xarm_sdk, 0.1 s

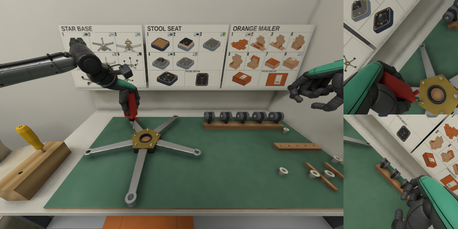R 464 -359 285, 0 0 -100, 98 21 0, 11, tips 17 29 107, 18 65 107, 6 44 74, -10 40 66, -22 39 60. L 599 165 200, 0 0 -100, -94 34 0, 35, tips 15 -22 124, 20 -73 125, 4 -73 125, -13 -72 122, -28 -69 109. Base. Head 0 20. Camera 192 0 433, 84 0 -54, 0 -100 0
right.set_servo_cartesian([463.7, -358.6, 284.6, -179.9, -0.2, 102.0])
right.set_gripper_position(94)
right.move_thumb(17.5, 28.6, 106.6)
right.move_index(17.8, 64.7, 107.5)
right.move_middle(6.3, 43.7, 73.9)
right.move_ring(-9.6, 40.2, 65.7)
right.move_little(-21.5, 39.2, 59.9)
left.set_servo_cartesian([599.4, 165.1, 199.8, 179.9, 0.0, -109.8])
left.set_gripper_position(314)
left.move_thumb(14.9, -22.1, 123.9)
left.move_index(20.3, -72.6, 125.3)
left.move_middle(3.6, -72.5, 124.9)
left.move_ring(-12.9, -72.4, 121.7)
left.move_little(-27.9, -69.1, 109.0)
base.move(0.0, 0.0, 0.0)
head.move(0.1, 20.2)

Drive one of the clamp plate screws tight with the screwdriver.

right.set_servo_cartesian([464.1, -358.4, 284.4, -179.8, -0.2, 102.0])
right.set_gripper_position(97)
right.move_thumb(17.4, 27.8, 106.6)
right.move_index(17.8, 64.6, 107.4)
right.move_middle(6.3, 43.6, 73.6)
right.move_little(-21.0, 39.9, 59.4)
left.set_servo_cartesian([599.3, 165.4, 196.6, 179.6, -0.1, -109.8])
left.set_gripper_position(181)
left.move_thumb(16.8, -64.1, 106.9)
left.move_index(20.0, -46.4, 117.1)
left.move_middle(4.4, -58.5, 120.2)
left.move_ring(-12.4, -66.2, 120.5)
left.move_little(-27.8, -68.9, 109.0)
base.move(0.0, 0.1, 0.0)
